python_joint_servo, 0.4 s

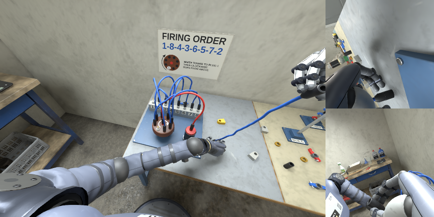R joints 59 55 -23 97 147 -92 15, 377 -215 489, -71 54 -45, 51 84 20, 11, tips 16 33 124, 24 59 125, 7 59 125, -10 43 56, -22 42 51. L joints 26 2 -61 88 15 -43 -78, 501 -171 27, 86 -19 -47, 36 88 31, 34, tips 15 -22 124, 24 -71 125, 6 -71 125, -10 -40 66, -21 -39 60. Torso joints 709. Base. Camera 127 19 639, 65 16 -74, 24 -97 0
right.servo_j([1.030, 0.967, -0.399, 1.694, 2.560, -1.609, 0.269])
right.gripper.move(0.011)
right.move_thumb(0.016, 0.033, 0.124)
right.move_index(0.024, 0.059, 0.125)
right.move_middle(0.007, 0.059, 0.125)
right.move_ring(-0.010, 0.043, 0.056)
right.move_little(-0.022, 0.042, 0.051)
left.servo_j([0.455, 0.040, -1.070, 1.534, 0.270, -0.750, -1.353])
left.gripper.move(0.034)
left.move_thumb(0.015, -0.022, 0.124)
left.move_index(0.024, -0.071, 0.125)
left.move_middle(0.006, -0.071, 0.125)
left.move_ring(-0.010, -0.040, 0.066)
left.move_little(-0.021, -0.039, 0.060)
torso.move(0.709)
base.move(0.000, 0.000, 0.000)

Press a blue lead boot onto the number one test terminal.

right.gripper.move(0.000)
right.move_thumb(0.018, 0.054, 0.116)
right.move_index(0.022, 0.049, 0.122)
right.move_middle(0.005, 0.049, 0.120)
right.move_ring(-0.011, 0.042, 0.056)
right.move_little(-0.021, 0.042, 0.051)
left.servo_j([0.455, 0.043, -1.071, 1.536, 0.273, -0.748, -1.354])
left.gripper.move(0.025)
left.move_thumb(0.015, -0.027, 0.124)
left.move_index(0.024, -0.067, 0.125)
left.move_middle(0.006, -0.066, 0.125)
left.move_ring(-0.011, -0.040, 0.066)
